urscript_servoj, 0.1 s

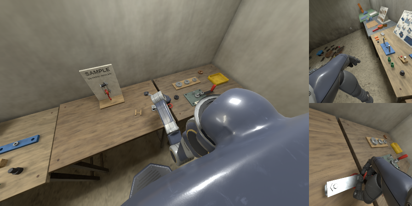R joints 9 8 5 93 -29 -78 50, 444 -382 862, -1 0 -100, 42 -91 0, 14, tips 18 26 106, 17 68 108, 7 43 74, -10 40 66, -21 39 59. L joints 99 103 -65 119 68 -107 107, 341 480 1231, 25 8 -97, -3 -100 -9, 96, tips 15 12 123, 21 -106 124, 4 -106 125, -13 -107 122, -28 -104 102. Torso joints 671. Base. Head -36 53. Camera 92 -43 1524, 49 -36 -80, -59 -81 0
servoj([0.1635, 0.1412, 0.0934, 1.6305, -0.5064, -1.3563, 0.8780]) # right
rq_move(217) # right
set_thumb([0.018, 0.026, 0.106]) # right
set_index([0.017, 0.068, 0.108]) # right
set_middle([0.007, 0.043, 0.074]) # right
set_ring([-0.010, 0.040, 0.066]) # right
set_little([-0.021, 0.039, 0.059]) # right
servoj([1.7216, 1.7939, -1.1285, 2.0844, 1.1932, -1.8618, 1.8596]) # left
rq_move(0) # left
set_thumb([0.015, 0.012, 0.123]) # left
set_index([0.021, -0.106, 0.124]) # left
set_middle([0.004, -0.106, 0.125]) # left
set_ring([-0.013, -0.107, 0.122]) # left
set_little([-0.028, -0.104, 0.102]) # left
set_torso([0.671])
set_base([0.000, 0.000, 0.0000])
set_head([-0.6345, 0.9197])

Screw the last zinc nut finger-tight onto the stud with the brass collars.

servoj([0.2570, 0.0723, 0.1369, 1.6996, -0.2235, -1.1626, 0.3588]) # right
rq_move(216) # right
set_thumb([0.018, 0.026, 0.107]) # right
servoj([1.7201, 1.7942, -1.1298, 2.0837, 1.1925, -1.8616, 1.8604]) # left
set_base([0.000, 0.000, -0.0001])
